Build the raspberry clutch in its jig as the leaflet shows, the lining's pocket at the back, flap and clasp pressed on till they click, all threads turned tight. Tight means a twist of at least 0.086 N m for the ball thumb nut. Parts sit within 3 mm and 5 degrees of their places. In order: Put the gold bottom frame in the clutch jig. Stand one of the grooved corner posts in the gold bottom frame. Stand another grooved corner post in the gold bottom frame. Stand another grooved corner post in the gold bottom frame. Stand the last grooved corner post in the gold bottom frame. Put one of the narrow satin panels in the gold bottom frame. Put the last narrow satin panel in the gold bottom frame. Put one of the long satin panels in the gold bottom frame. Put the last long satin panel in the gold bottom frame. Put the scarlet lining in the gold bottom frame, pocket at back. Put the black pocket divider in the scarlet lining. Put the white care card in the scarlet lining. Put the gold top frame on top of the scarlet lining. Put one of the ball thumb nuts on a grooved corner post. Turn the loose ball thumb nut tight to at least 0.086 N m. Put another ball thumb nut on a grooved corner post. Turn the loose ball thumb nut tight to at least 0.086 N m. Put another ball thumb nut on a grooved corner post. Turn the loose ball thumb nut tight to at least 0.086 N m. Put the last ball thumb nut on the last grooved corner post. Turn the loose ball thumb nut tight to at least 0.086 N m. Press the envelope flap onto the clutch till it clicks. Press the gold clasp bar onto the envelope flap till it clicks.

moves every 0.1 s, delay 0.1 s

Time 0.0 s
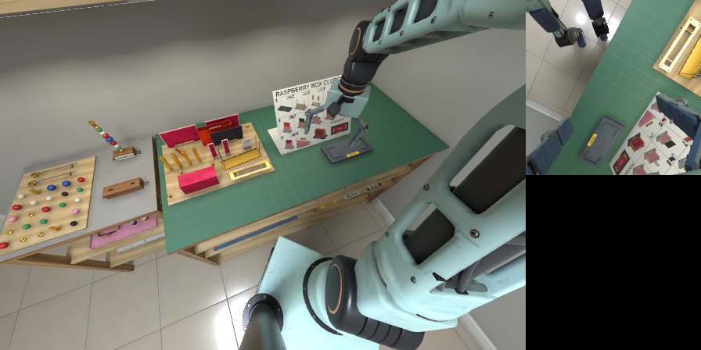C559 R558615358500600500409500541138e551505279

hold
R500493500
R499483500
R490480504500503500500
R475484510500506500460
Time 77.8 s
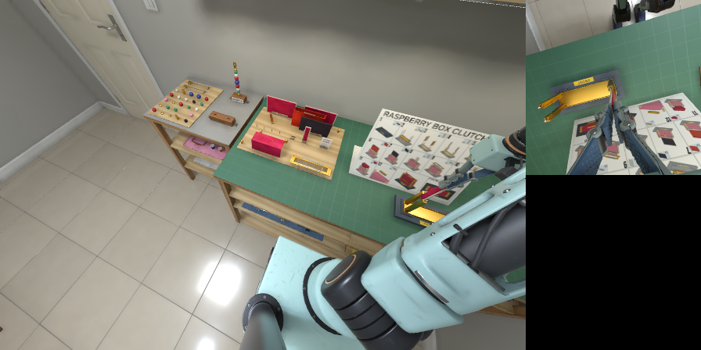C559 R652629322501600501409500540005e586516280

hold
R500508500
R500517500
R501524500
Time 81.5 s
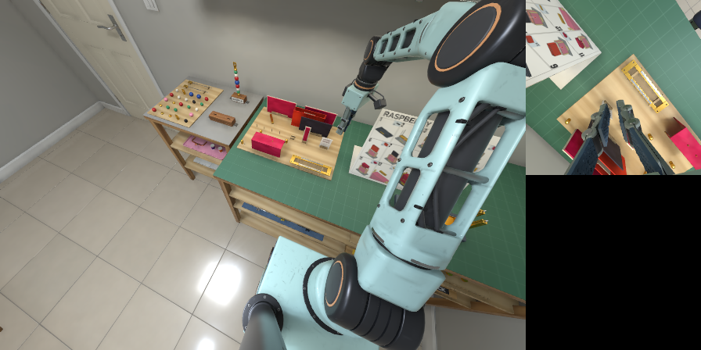C559 R582633391501600499428500431016e569527309

R455502544500479500500
R456503544500479500500
R463514537501482500500
R477531524501489500500
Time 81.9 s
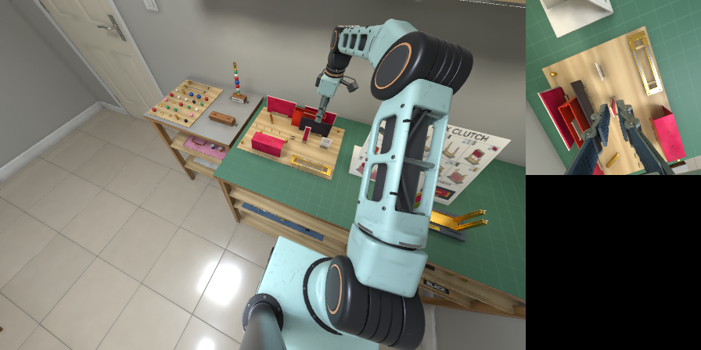C559 R563634410501600499453500412016e562542323

R488538513501494500500
R497531505
R499518501
R500507500
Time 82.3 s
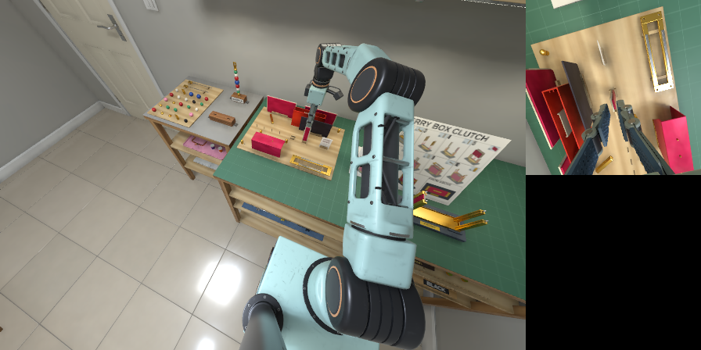C559 R558648415502600499460500408016e558553330

hold
hold
R501505500501500501500
R501512500
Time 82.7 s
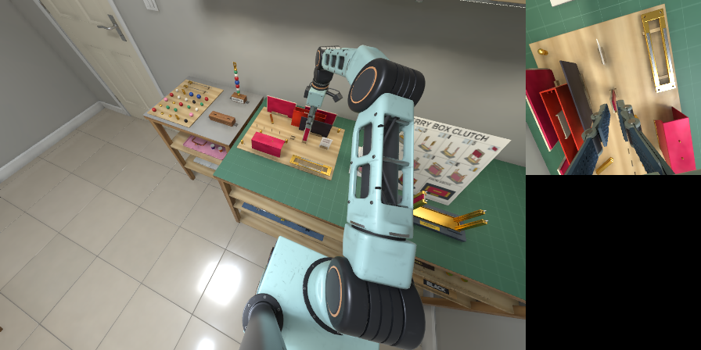C559 R558649415501600500460501408016e558553330

R500514500500500501500
R500511500
R500506500
hold
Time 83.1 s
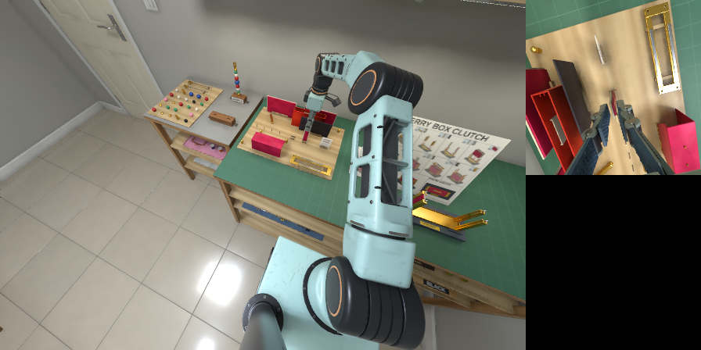C559 R558655415500600500460501408016e559556331

hold
R500500500500500500484
hold
hold
hold
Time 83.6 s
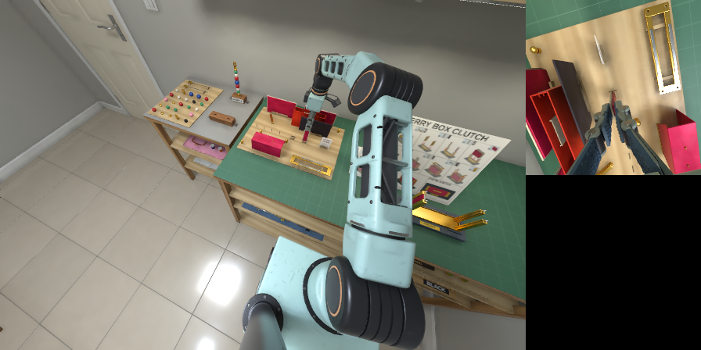C559 R558655415500600501460501408007e559556331

hold
hold
hold
hold
R500490500
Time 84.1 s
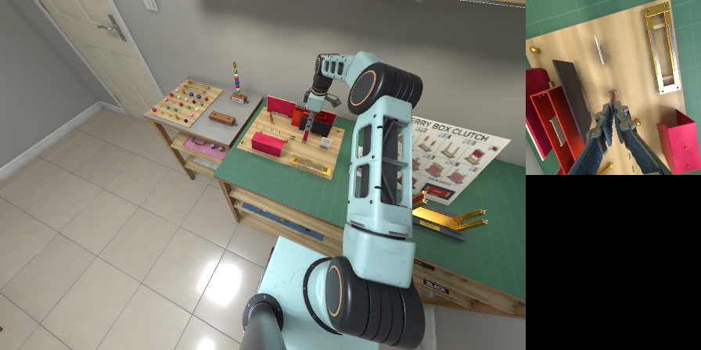C559 R558655415500600501460501408005e559556331

R500477500
R500460499
R500447500501500500500
R500439500507500499500
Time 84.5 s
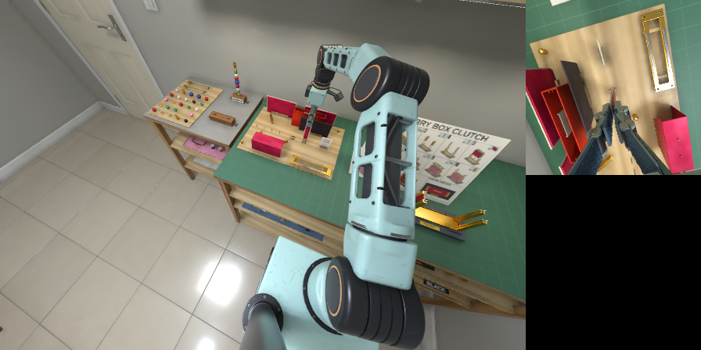C559 R558645415500600501460501408005e559551329

R501438499512500499500
R507438494511501499500
R513445489505504500500
R519463485500516502500
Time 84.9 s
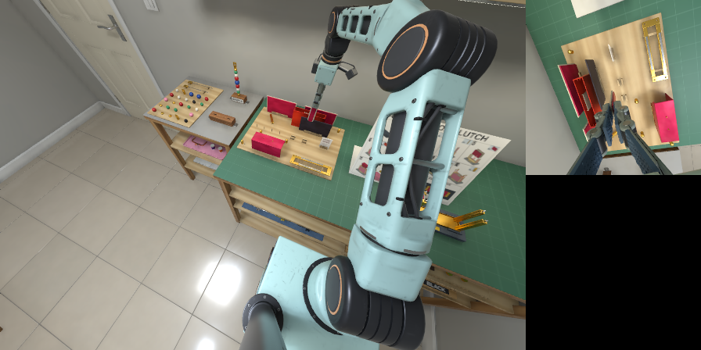C559 R559618414502599515459514410005e559533317

R523480481497529504500
R529493476496535505500
R532499473495535505500
R535500470494536504500
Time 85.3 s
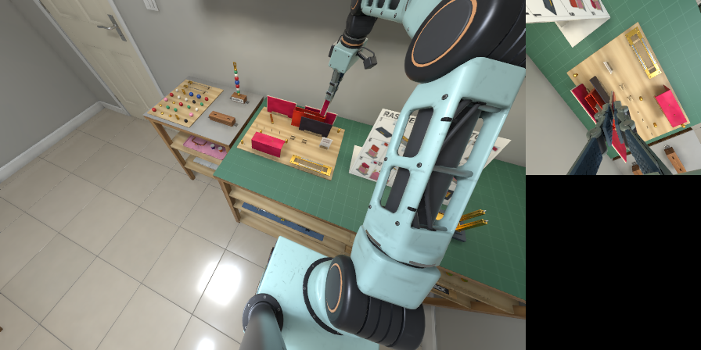C559 R569607406502599512429510430005e561526310

R536501471494535503500
R536502470495535502500
R536502470495535502500
R536501470497536502500
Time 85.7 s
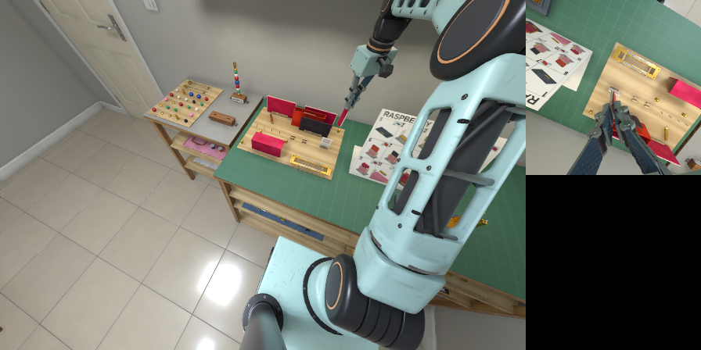C559 R584608393501600504403502476005e564522305

R536501471498535501500
R536502470499536500500
R535501472499535500500
R536501470499535500500
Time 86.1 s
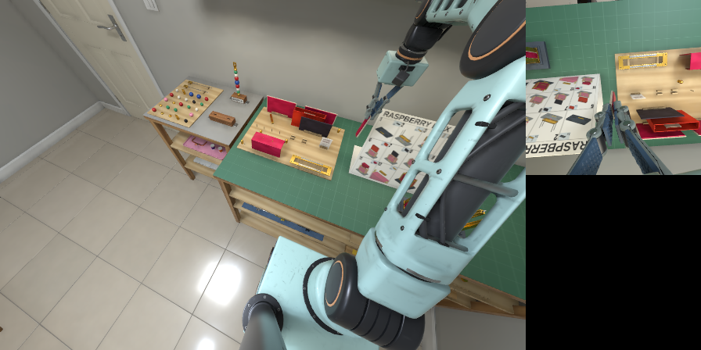C559 R600608380500600501404500529005e567519300

R536501470500536500500
R536502470500536500500
R536501471499535500500
R535501471499535500500
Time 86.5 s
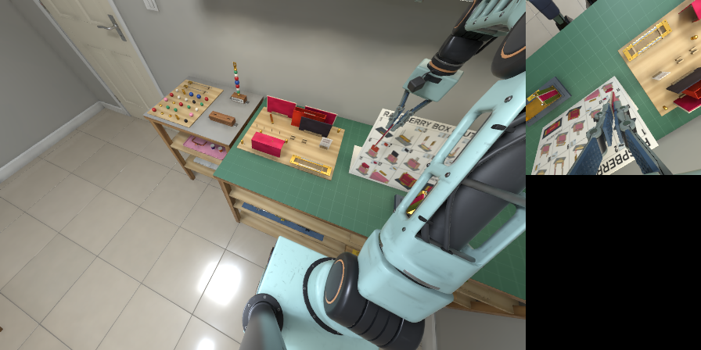C559 R618609365500600500438500579005e570516294

R535501471500535499500
R536502471500536499500
R535502471500535500500
R536502471500535500500
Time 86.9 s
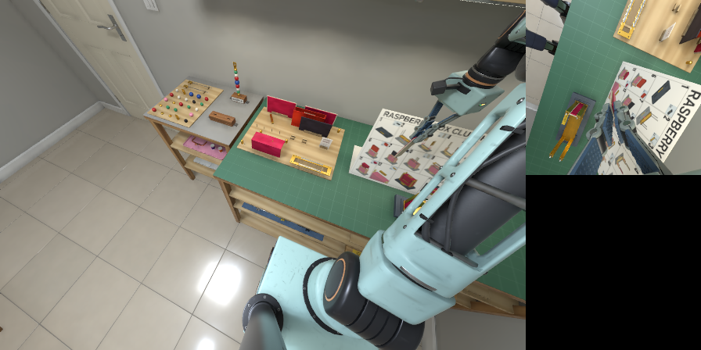C559 R631609355500600500481500598005e572516293

R536501471500534500500
R537501470500536500500
R536501470500536500500
R536501470499536499500
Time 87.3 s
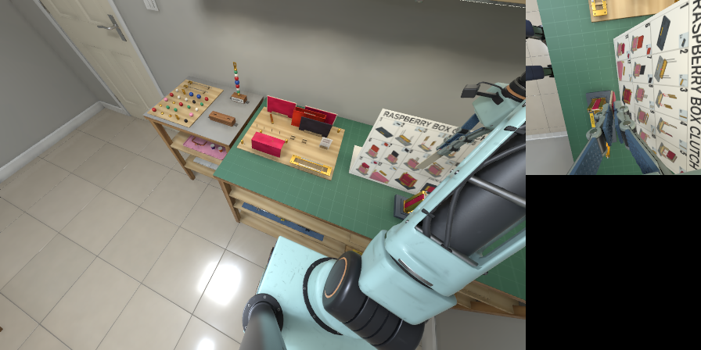C559 R647610342500600501533500594005e577518292

R536502471499535499500
R537502471500536500500
R536502470500536500500
R535501471500535499500
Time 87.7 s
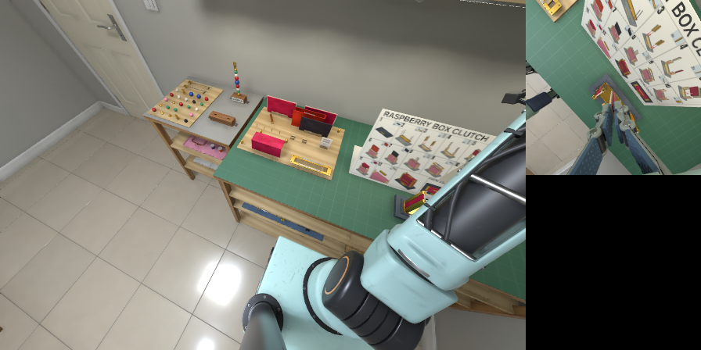C559 R663611329500600500578500563005e585522292

R536501471500535499500
R536501471500535499500
R537502470500536500500
R536501471500535500500
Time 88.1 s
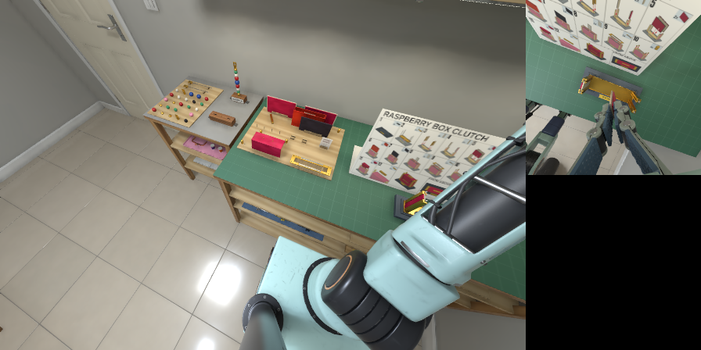C559 R681611314500600500600500508005e597531292

R534503472500534499500
R527512478500527499500
R518521486500518499500
R510524493500509499500
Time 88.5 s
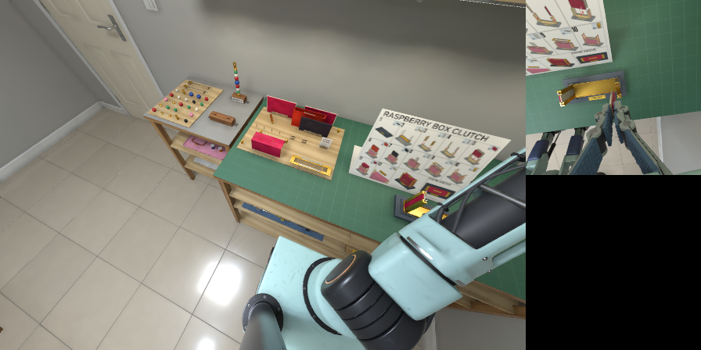C559 R692613304500600500594500467005e606537290

R503520498
R500511500
R499504500500500500500
R500500500
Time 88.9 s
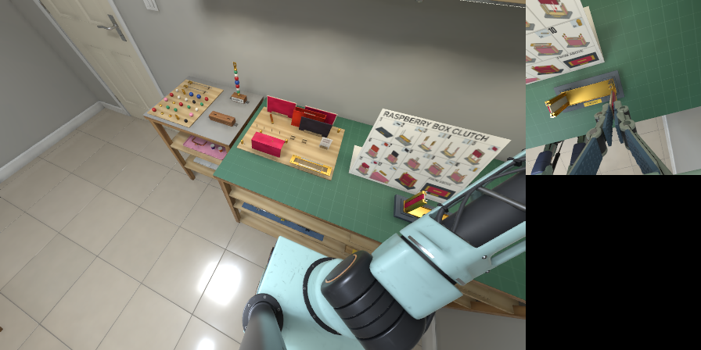C559 R695622302501600500591499459005e608541290

hold
hold
hold
R500502500
R500505500
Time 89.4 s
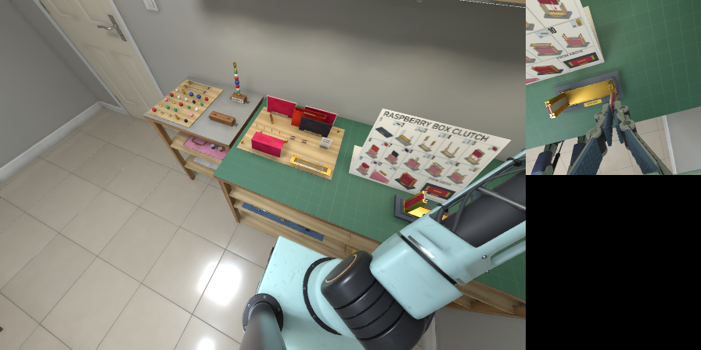C559 R695622302501600500591499459005e608541290

R499506501
R499506501
R500506500
R500506500
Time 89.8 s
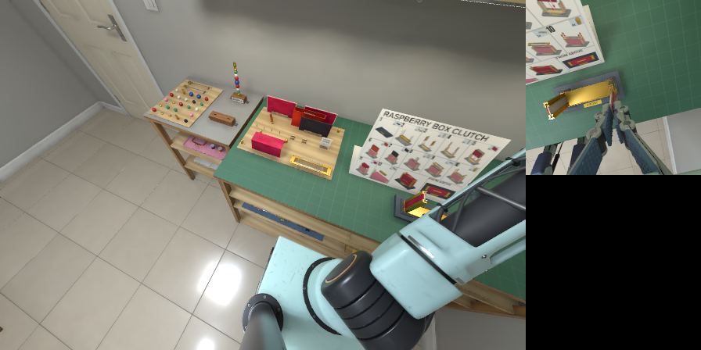C559 R695624303501600500591499459005e608541291

R500506500
R500505501
R500506500
R500506500
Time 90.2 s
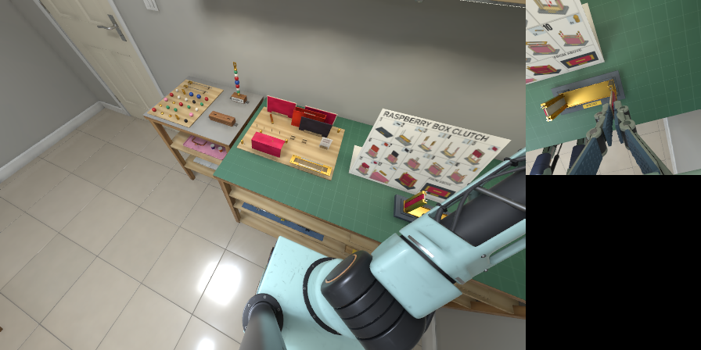C559 R695627303501600500591499459005e608542291

R500506500
R500504500
R500502500
hold
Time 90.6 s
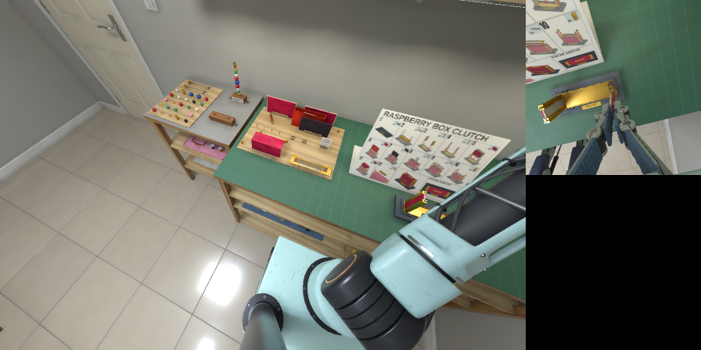C559 R695629302500600500591499459005e609542291

hold
R500509500
R500518500
R501525500
R501526500
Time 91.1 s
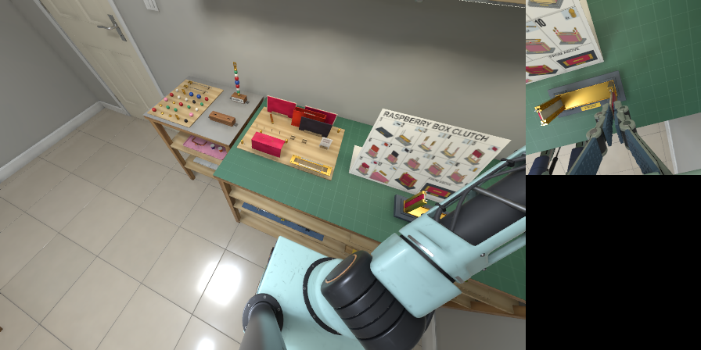C559 R695633303500600500591500459005e609544292

R500528500
R500525500
R500519500
R500511500
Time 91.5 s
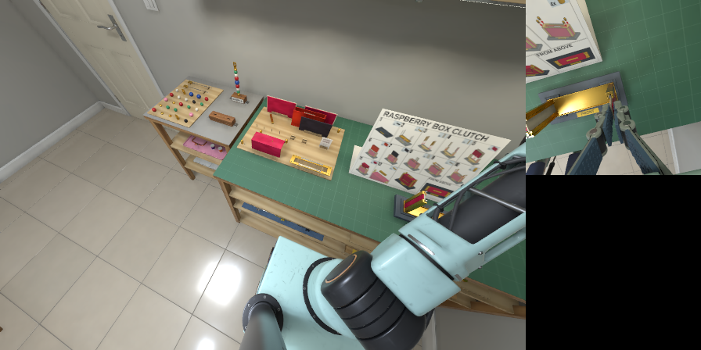C559 R695645302500600500591500459005e611548293

R500505500
hold
hold
hold
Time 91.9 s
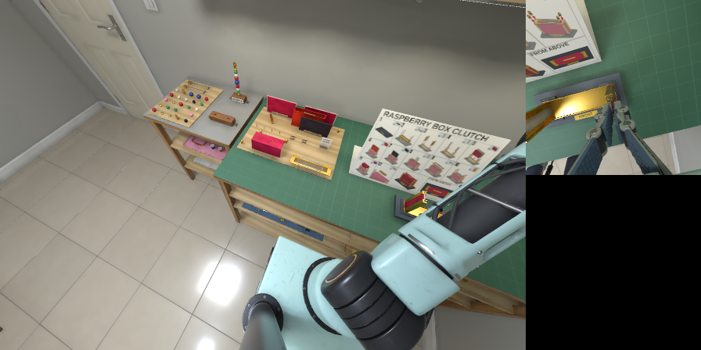C559 R695647303501600500591499459005e612549294

R500500500500500500510
hold
hold
hold
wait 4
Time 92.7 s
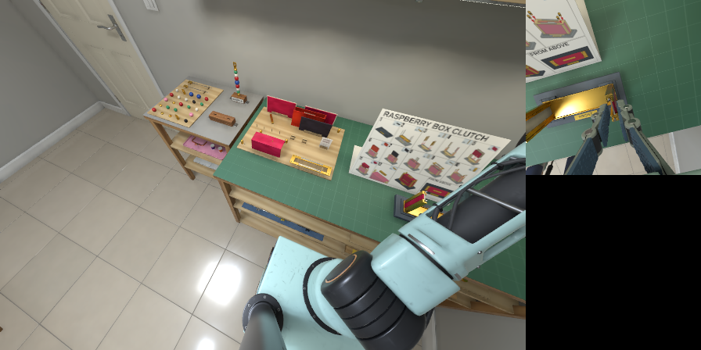C559 R695647303501600500591499459016e612549294

R500494500
R499484500
R492475506500497500500
R479471515500491500500
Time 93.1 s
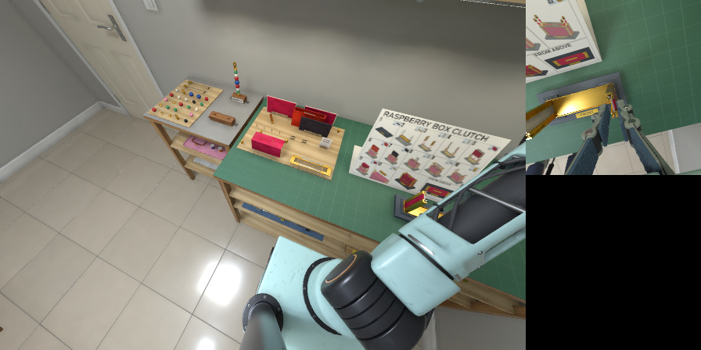C559 R695643303501600500592499460016e611548293

R464479525500485500507
R453494532500480500500
R448506536499477501500
R447510537499477501500
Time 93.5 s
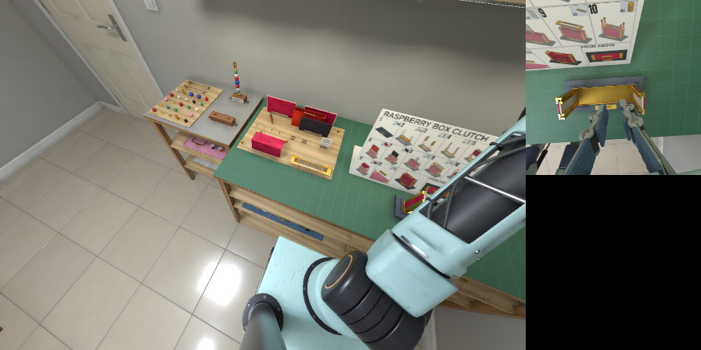C559 R678637314501600500599499483023e599536296

R447509537500477501500
R447509537500477501500
R449509536500478501500
R453509533500480501500
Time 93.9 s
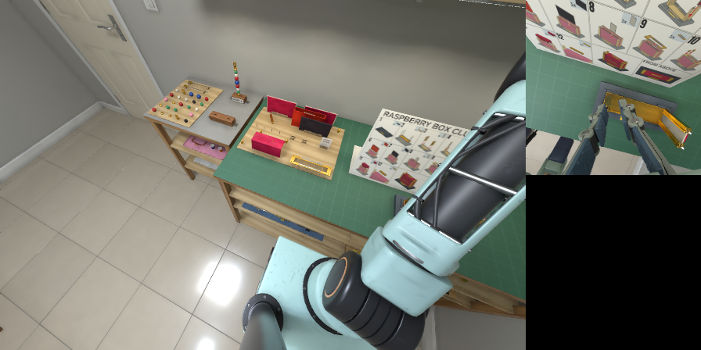C559 R653641332500600500598500522023e582527301

R461506527500483500500
R473504518500489500500
R485502511500494501500
R494502504
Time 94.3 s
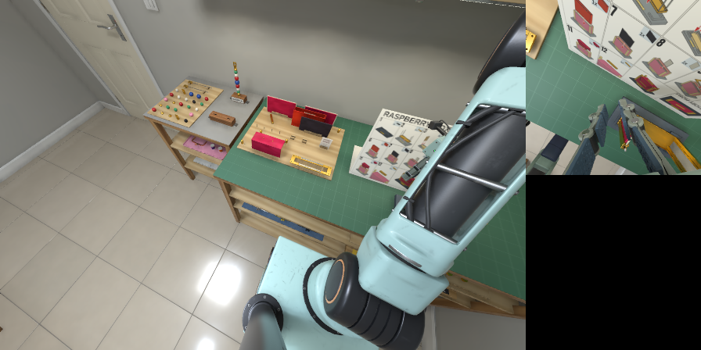C559 R641643341501600500592499539023e577525303

hold
hold
hold
B500501500
B500503500
